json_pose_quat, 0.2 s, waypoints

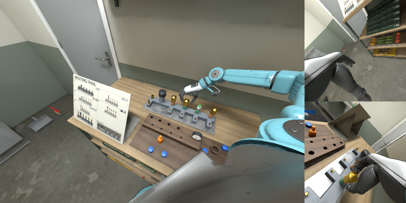R 407 -467 970, -1 -1 -100, 76 65 -1, 39, tips 15 19 124, 24 73 125, 6 74 125. L 150 400 754, 0 0 -100, -100 0 0, 96, tips 15 12 123, 21 -106 124, 4 -106 125. Base. Head -30 46. Camera 116 -40 1435, 61 -35 -71, -50 -87 0
{"right": {"position": [0.407, -0.467, 0.970], "rotation": [0.002, -0.420, -0.907, 0.004], "gripper": 0.039, "thumb": [0.015, 0.019, 0.124], "index": [0.024, 0.073, 0.125], "middle": [0.006, 0.074, 0.125]}, "left": {"position": [0.150, 0.400, 0.754], "rotation": [0.000, 0.707, -0.707, 0.000], "gripper": 0.096, "thumb": [0.015, 0.012, 0.123], "index": [0.021, -0.106, 0.124], "middle": [0.004, -0.106, 0.125]}, "base": [0.000, 0.000, 0.000], "head": [-0.520, 0.794]}

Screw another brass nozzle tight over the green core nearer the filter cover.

{"right": {"position": [0.408, -0.466, 0.970], "rotation": [0.001, -0.211, -0.978, 0.002], "thumb": [0.014, 0.020, 0.124], "index": [0.023, 0.073, 0.125], "middle": [0.006, 0.073, 0.125]}}
